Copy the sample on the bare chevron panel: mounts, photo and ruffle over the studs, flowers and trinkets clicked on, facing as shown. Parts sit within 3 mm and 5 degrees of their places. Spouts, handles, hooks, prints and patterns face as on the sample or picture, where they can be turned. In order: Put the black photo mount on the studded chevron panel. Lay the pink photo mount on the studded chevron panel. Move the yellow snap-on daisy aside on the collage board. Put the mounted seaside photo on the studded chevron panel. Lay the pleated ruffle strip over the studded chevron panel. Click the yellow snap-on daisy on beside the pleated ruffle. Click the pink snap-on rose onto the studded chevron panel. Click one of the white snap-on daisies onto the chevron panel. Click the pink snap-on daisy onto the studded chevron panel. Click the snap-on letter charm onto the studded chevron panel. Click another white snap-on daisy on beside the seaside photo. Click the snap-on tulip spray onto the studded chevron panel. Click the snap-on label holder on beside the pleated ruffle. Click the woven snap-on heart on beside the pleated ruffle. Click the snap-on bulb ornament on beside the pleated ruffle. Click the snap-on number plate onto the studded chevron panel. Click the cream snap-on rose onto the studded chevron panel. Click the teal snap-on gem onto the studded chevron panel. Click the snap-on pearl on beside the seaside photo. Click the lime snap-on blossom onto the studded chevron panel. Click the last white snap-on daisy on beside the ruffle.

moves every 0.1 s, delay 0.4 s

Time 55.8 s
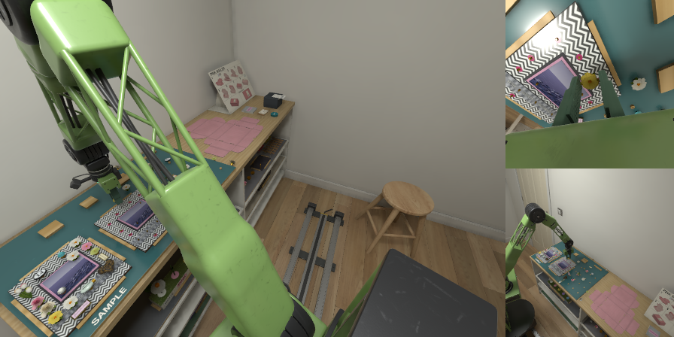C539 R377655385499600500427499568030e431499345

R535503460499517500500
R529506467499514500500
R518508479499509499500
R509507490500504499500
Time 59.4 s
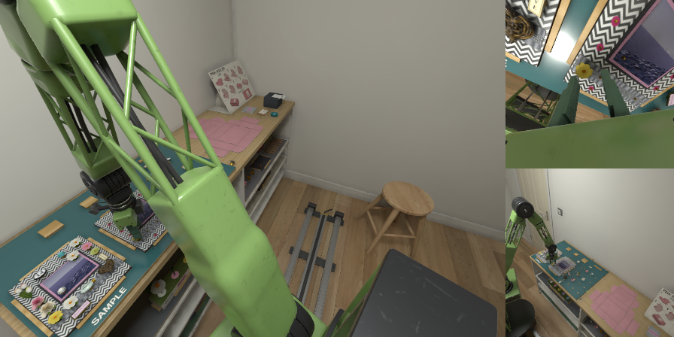C539 R407657357500600500458500591037e444487331

R521501552501469500500
R521500552501469500500
R521500552501469500500
R522500553501469499500
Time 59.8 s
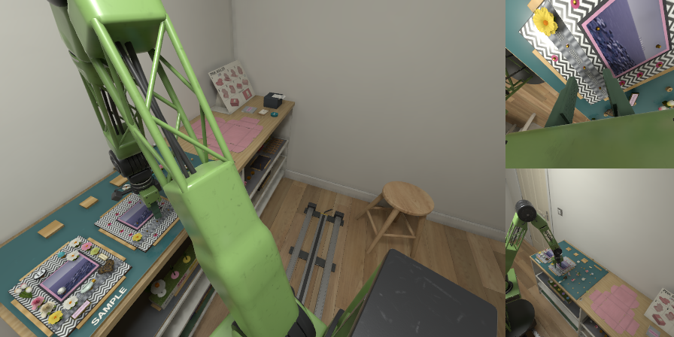C539 R415657377500600499426500567043e451489343

R522500554501469499500
R520500550500471500500
R517501544500474500500
R512503531501481500500
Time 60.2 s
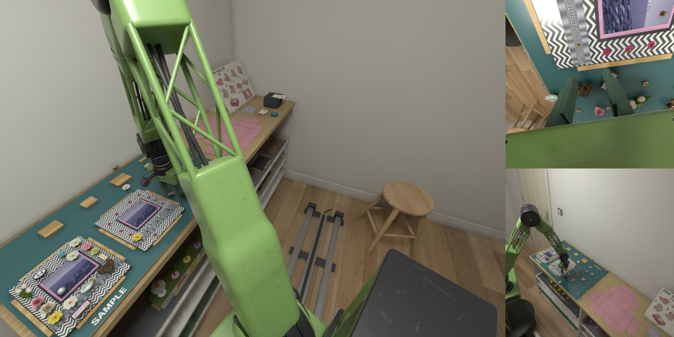C539 R424657400499600500404500527043e457492356

R507505516501490500500
R503504506501496500500
R500503503
hold
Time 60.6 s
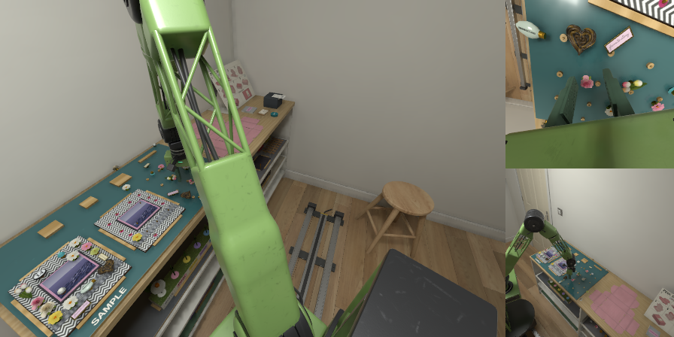C539 R432657421500600499401500485043e463496368

hold
hold
R500506500
R500511501500501500500
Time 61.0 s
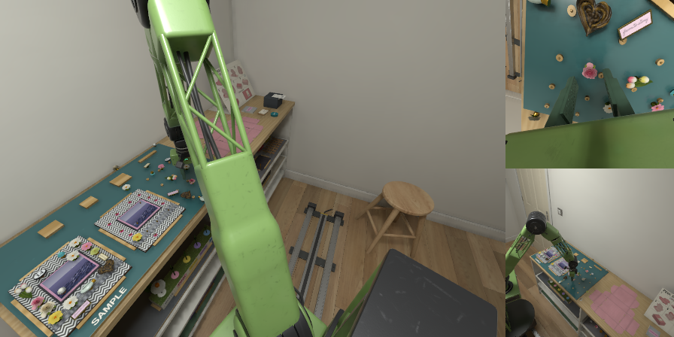C539 R434659426500600500403500475043e464498371

R500515502
R500514501
R500511500
R500508499
hold
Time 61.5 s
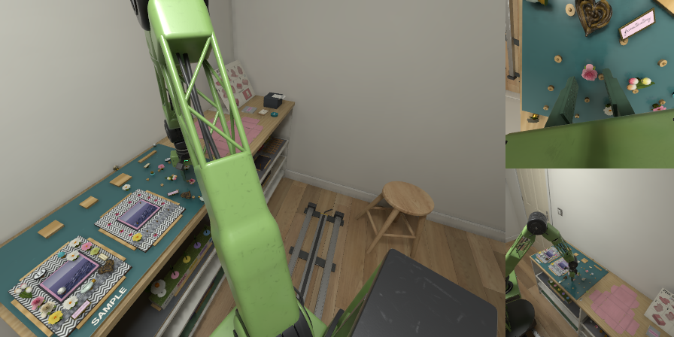C539 R434661426500600500403500476043e463499373

R500501500
R500499500500500500479
R500500500
hold
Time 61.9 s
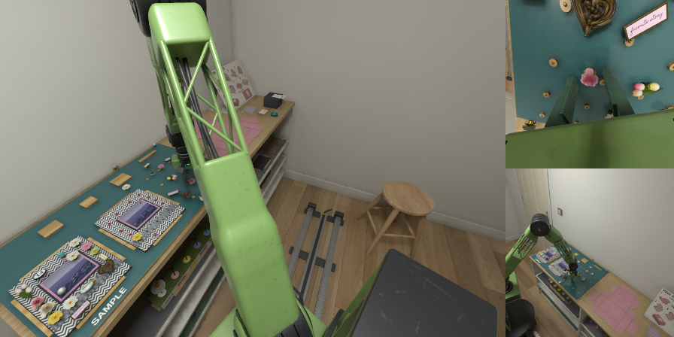C539 R434666426500600500403500476043e462502376

hold
hold
hold
hold
